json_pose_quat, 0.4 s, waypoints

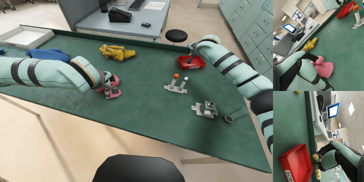R 743 -291 107, 34 -41 -85, 92 33 21, 10, tips 14 28 105, 18 49 106, 4 51 106. L 429 144 136, 0 0 -100, -100 0 0, 81, tips 13 10 103, 18 -89 104, 3 -89 105. Base. Camera 169 6 488, 58 5 -81, 7 -100 -1
{"right": {"position": [0.743, -0.291, 0.107], "rotation": [0.269, 0.575, 0.770, -0.065], "gripper": 0.010, "thumb": [0.014, 0.028, 0.105], "index": [0.018, 0.049, 0.106], "middle": [0.004, 0.051, 0.106]}, "left": {"position": [0.429, 0.144, 0.136], "rotation": [0.001, -0.707, 0.707, 0.001], "gripper": 0.081, "thumb": [0.013, 0.010, 0.103], "index": [0.018, -0.089, 0.104], "middle": [0.003, -0.089, 0.105]}, "base": [0.000, 0.000, 0.000]}

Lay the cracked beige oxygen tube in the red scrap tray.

{"right": {"position": [0.774, -0.293, 0.100], "rotation": [0.268, 0.575, 0.770, -0.066], "gripper": 0.000, "thumb": [0.014, 0.036, 0.103], "index": [0.017, 0.044, 0.104], "middle": [0.003, 0.047, 0.104]}, "left": {"position": [0.430, 0.144, 0.134], "rotation": [0.000, -0.707, 0.707, 0.002]}}
